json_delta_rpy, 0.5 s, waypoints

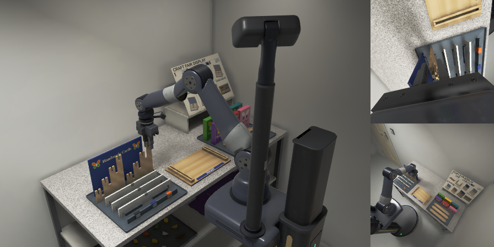R 595 84 972, -1 0 -100, -100 0 1, 26. Base. Camera -537 931 1821, 64 -62 -46, -70 -71 -2

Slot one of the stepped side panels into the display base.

{"arm": {"position": {"x": 0.1, "y": 0.1, "z": -3.1}, "rotation": {"roll": 0.0, "pitch": 0.1, "yaw": -0.5}, "grip": 0.00}}
